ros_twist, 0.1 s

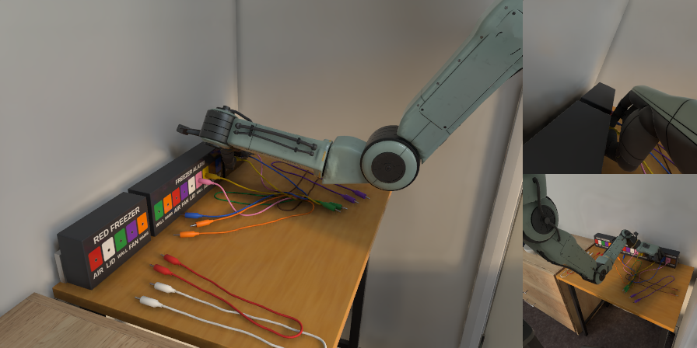R 711 -107 44, 27 -34 -90, 5 -93 36, 0, tips 20 44 128, 25 67 131, 8 54 76, -14 51 67. Camera 130 798 494, 44 -80 -41, -87 -48 0

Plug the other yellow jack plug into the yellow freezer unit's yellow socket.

twist: {linear: {x: -0.008, y: -0.002, z: 0.000}, angular: {x: 0.00, y: 0.00, z: 0.00}}
gripper: {position: 0.000}
thumb: {thumb_x: -0.027, thumb_y: -0.069, thumb_z: 0.048}
index: {index_x: -0.016, index_y: 0.060, index_z: 0.059}
middle: {middle_x: 0.000, middle_y: 0.000, middle_z: 0.000}
ring: {ring_x: 0.000, ring_y: 0.000, ring_z: 0.000}
